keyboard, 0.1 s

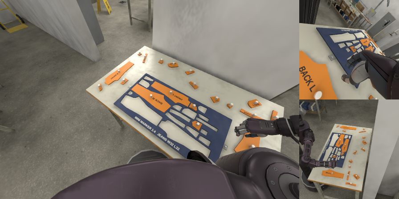R 416 482 119, 0 100 0, -95 1 31, 23, tips 13 22 104, 20 57 105, 6 57 105, -9 34 55, -18 33 50. Base. Camera 1347, 0 85 53, 100 0 0

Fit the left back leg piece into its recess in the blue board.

> d2 f1 s1 B -15 -14 0.0
